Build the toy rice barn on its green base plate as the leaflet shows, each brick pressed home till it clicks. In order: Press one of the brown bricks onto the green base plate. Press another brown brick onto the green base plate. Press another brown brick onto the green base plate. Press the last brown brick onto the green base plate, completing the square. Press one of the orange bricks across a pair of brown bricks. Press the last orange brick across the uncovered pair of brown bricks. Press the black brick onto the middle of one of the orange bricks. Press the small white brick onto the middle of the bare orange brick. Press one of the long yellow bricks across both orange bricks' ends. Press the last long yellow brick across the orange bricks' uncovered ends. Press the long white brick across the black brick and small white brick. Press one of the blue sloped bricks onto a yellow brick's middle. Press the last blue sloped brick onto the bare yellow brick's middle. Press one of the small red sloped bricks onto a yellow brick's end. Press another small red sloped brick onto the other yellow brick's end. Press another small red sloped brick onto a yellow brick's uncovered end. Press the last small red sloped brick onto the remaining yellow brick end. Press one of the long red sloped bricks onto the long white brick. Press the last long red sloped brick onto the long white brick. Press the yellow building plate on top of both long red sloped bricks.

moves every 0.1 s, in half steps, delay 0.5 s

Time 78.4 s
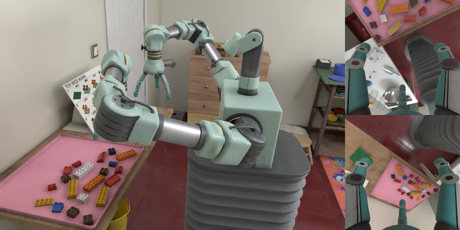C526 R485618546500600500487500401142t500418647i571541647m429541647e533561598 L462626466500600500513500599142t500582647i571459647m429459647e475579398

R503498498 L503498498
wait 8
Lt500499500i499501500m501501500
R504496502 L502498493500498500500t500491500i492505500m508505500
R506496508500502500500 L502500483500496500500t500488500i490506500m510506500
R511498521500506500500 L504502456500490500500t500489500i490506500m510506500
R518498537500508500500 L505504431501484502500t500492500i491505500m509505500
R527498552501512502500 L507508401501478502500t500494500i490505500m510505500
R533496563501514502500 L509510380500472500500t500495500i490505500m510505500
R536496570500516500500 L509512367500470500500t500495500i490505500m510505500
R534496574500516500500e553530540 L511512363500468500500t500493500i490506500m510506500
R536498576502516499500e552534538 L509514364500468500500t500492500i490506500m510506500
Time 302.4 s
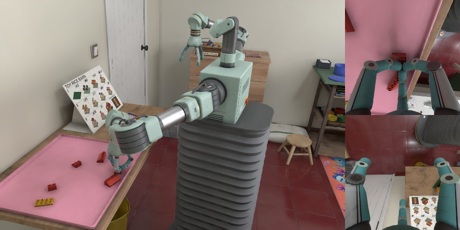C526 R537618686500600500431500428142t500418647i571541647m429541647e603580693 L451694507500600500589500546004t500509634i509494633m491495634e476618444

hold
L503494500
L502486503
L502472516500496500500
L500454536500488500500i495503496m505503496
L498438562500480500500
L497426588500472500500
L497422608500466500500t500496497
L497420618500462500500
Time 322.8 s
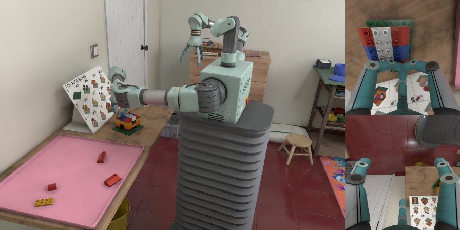C526 R537618686500600500431500428142t500418647i571541647m429541647e603580694 L433679611500600501493501400000t500506632i507497630m493496633e455623544

L500530497
L502516496t500499500
L500502497m502500499
L502490499t500502501i500499503m500499500
L502484496t500506502i503497503m496497501
L501478489t500511502i507494503m493495501
L499474476501496502500t500510501m493496501
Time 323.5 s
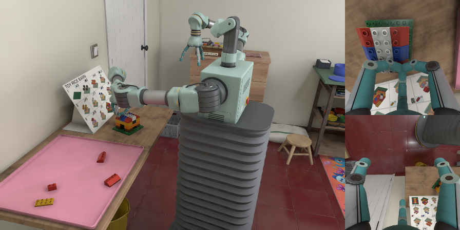C526 R537618686500600500431500428142t500418647i571541647m429541647e603580694 L433680611500600501493501400000t500506631i508496629m493496631e455623544

L489472450501490502500t500506500i504497501
L479474420500482500500
L465482386500474500500
L458488363500470500500t500499500i500501500
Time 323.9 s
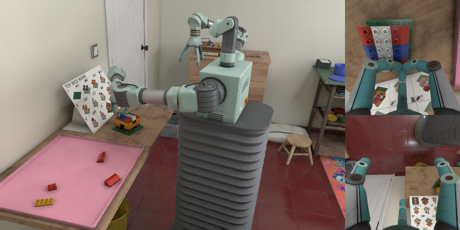C526 R536618687500600500431500428142t500418647i571541647m429541647e603580693 L432679611500600500493500400004t500510632i509495631m491494632e454622544

L454496349500468500500
L453496344499466498500m501501500
L452498343499466498500t500499500
L453498344500466500500
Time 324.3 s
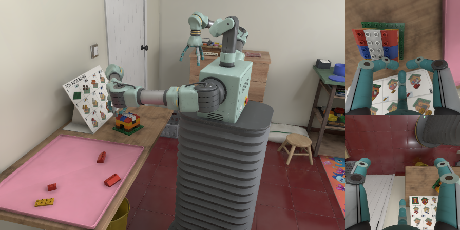C526 R537618687500600500431500428142t500418647i571541647m429541647e603580693 L430675602500600500500500400018t500518633i514491633m486491633e452620537

L455498343500466500500
L455498343500464500500
L452498343500464500500
L452498343500466500500
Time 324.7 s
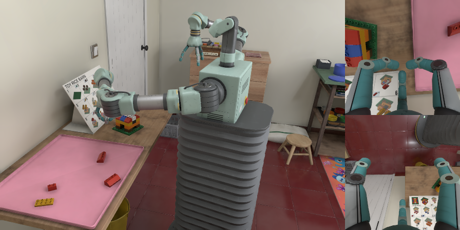C526 R537618686500600500431500428142t500418647i571541647m429541647e603580693 L422674581500600500516500401017t500517633i514492633m485491633e448621515

L452498343500466500500
L452498343500466500500
L452498343500466500500
L453500344498466501500
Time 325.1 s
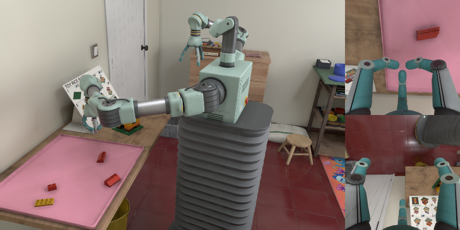C526 R537618687500600500431500428142t500418647i571541647m429541647e603581694 L413674551500600500539500408016t500516633i514492633m486492633e449621493

L453508344498466501500
L455520346498466501500
L455534350500466500500
L459542358500468500500
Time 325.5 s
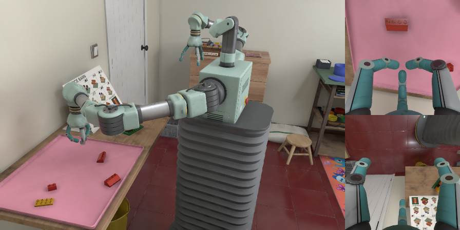C526 R537618686500600500431500428142t500418647i571541647m429541647e603581694 L403674525500600500557500418016t500516633i514492633m486492633e454620477

L466546380498474501500
L475544405498480501500
L484536439498486501500
L492526466
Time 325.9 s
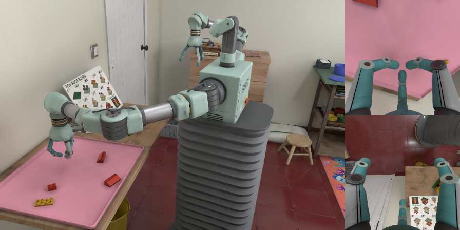C526 R537618686500600500431500428142t500418647i571541647m429541647e603580694 L395676499500600500572500431016t500516633i514492633m486492633e458619468

L497514487
L502506496
hold
hold
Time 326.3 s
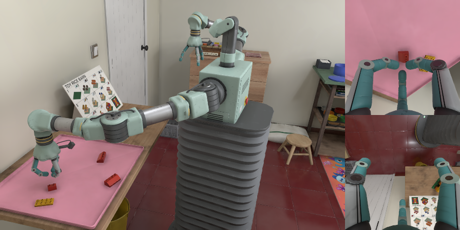C526 R536618686500600500431500428142t500418647i571541647m429541647e603580694 L389683480500600500581500442016t500516633i514492633m486492633e458622468

L503498500
hold
hold
hold
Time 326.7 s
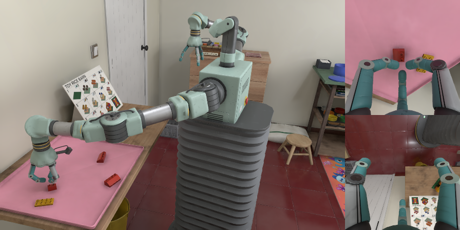C526 R537618686500600500431500428142t500418647i571541647m429541647e603580694 L387687476500600500583500444016t500516633i514492633m486492633e457623470

hold
L504496502
L505496504
hold
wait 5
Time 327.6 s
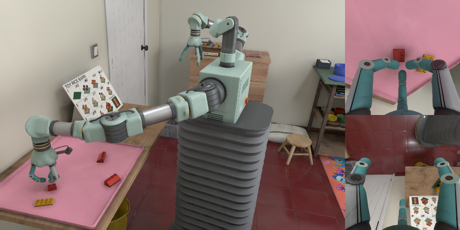C526 R537618686500600500431500428142t500418647i571541647m429541647e603580694 L387687476500600500583500444016t500516633i514492633m486492633e457623470

hold
L503502500
L500512500
L500524500
L500532500
L503532500
L503524500
L502512499t500495500i495503500m505503500
L502504499
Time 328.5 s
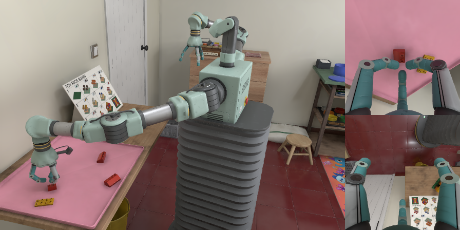C526 R537618686500600500431500428142t500418647i571541647m429541647e603580694 L387688476500600500583500445016t500516633i514492633m486492633e457624470

L503500500t500495500
Lt500495500i495503500m505503500
Lt500501500i495503500m501501500
Lt500499499i498501498m502502498
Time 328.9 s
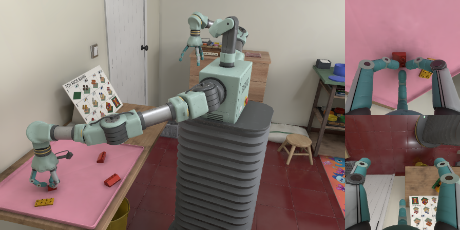C526 R536618686500600500431500428142t500418647i571541647m429541647e603580694 L387694476500600500583500444016t500516633i514492633m486492633e457626472

Lt500497497i496503495m505503495
Lm505503496
Lt500496498i496503497
hold
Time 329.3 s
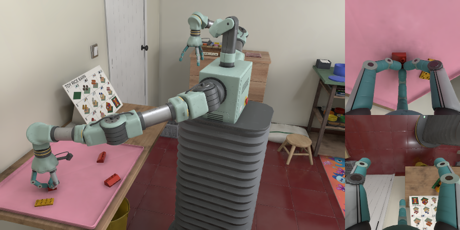C526 R537618686500600500431500428142t500418647i571541647m429541647e603580694 L386694476500600500583500444006t500511633i510494633m490494634e457627473

Lm505503497
Li495503496m506503496
Lt500495498i494504496m506504496
Lt500495497i493504495m507504495
L503496500t500494496m508505494
L505488504i492505494
L509474515500502500500t500495497i493504495m507504495
L515456539500508500500t500496498i495504496m506504496
L526440570500514500500
L537428608500522500500t500496497
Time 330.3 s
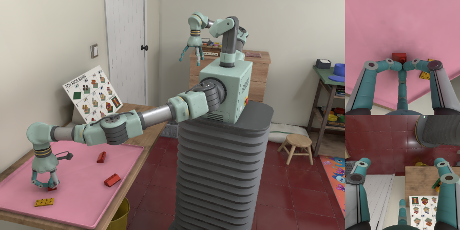C526 R537618686500600500431500428142t500418647i571541647m429541647e603580694 L387694477500600500583500444004t500510632i508495632m492495632e457627473

L548420635500526500500
L551418652500530500500
L555422657502532499500t500495496i493504495m507504495
L553432658502532499500t500494496i492504494
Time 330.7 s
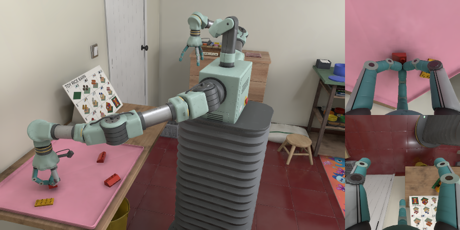C526 R536618686500600500431500428142t500418647i571541647m429541647e603580694 L387691479500600500582500443004t500510632i508495632m492495632e458625471

L553446658502532499500m508505494
L555464657500532500500i493504495m507504495
L555480657500532500500t500496497i494503496m505504496
L555490657502532499500
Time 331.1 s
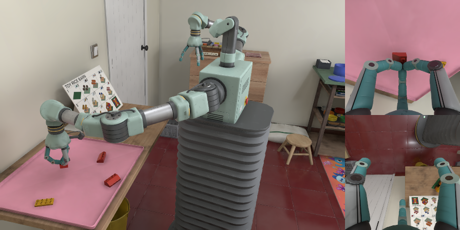C526 R537618686500600500431500428142t500418647i571541647m429541647e603580694 L394679499500600500574500432004t500511633i508495632m492495632e458621468

L553494658502530499500
L553496658502530499500
L555498657500530500500
L554498655500532500500
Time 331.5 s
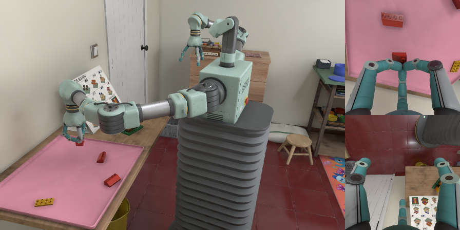C526 R537618686500600500431500428142t500418647i571541647m429541647e603580694 L404669526500600500560500420004t500510633i508495632m492495632e454617477

L554498655500532500500
L554496655502532499500
L554498655502532499500
L554498655503532500500
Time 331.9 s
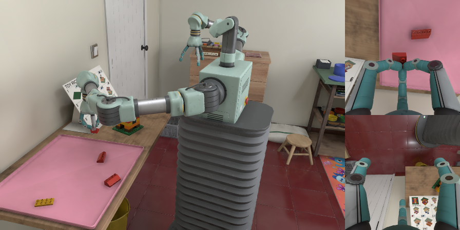C526 R537618687500600500431500428142t500418647i571541647m429541647e603580694 L413668553500600500544500410004t500511633i508495632m492495633e449617493

L553498654501532502500
L552496649501530502500
L548498635501526502500
L540504611501522502500
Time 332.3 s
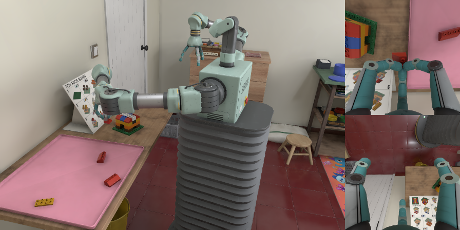C526 R537618687500600500431500428142t500418647i571541647m429541647e603580694 L423668580500600499526499403004t500511633i508495632m492495633e448617515

L529510581503516500500
L519516548502510499500
L510516523502506499500
L505512506
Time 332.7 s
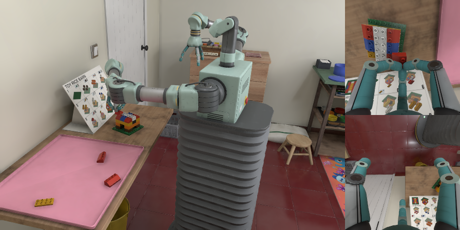C526 R537618687500600500431500428142t500418647i571541647m429541647e603580693 L432668607500600499508499400004t500511633i508495632m492495633e452615540

L502506499
L503502498501500502500
hold
hold
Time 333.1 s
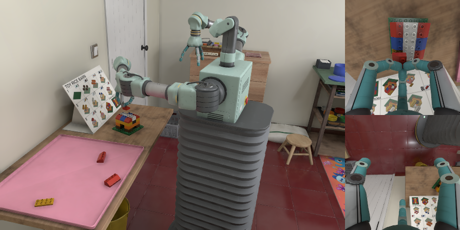C526 R537618687500600500431500428142t500418647i571541647m429541647e603580693 L438670624500600500497500400004t500511633i508495632m492495633e460614556

L502496496
hold
hold
hold
